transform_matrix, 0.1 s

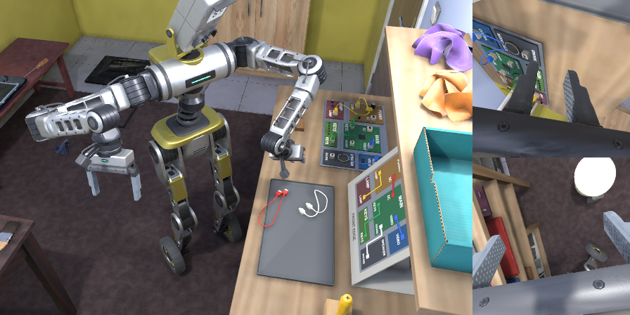R 397 -433 340, 27 -16 -95, -73 -68 -9, 110. L 427 196 130, -6 64 -76, -81 -48 -34, 30. Base. Camera 1157 -567 1167, -59 40 -70, 57 82 0
right matrix: 0.630 -0.730 0.266 0.397 -0.718 -0.678 -0.161 -0.433 0.298 -0.089 -0.950 0.340; gripper: 0.110
left matrix: 0.587 -0.807 -0.061 0.427 -0.594 -0.482 0.644 0.196 -0.549 -0.342 -0.763 0.130; gripper: 0.030
base: 0.000 0.000 0.000

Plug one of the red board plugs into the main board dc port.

right matrix: 0.630 -0.730 0.267 0.397 -0.718 -0.678 -0.160 -0.433 0.297 -0.090 -0.950 0.341
left matrix: 0.416 -0.901 -0.123 0.433 -0.625 -0.382 0.681 0.139 -0.660 -0.206 -0.722 0.121
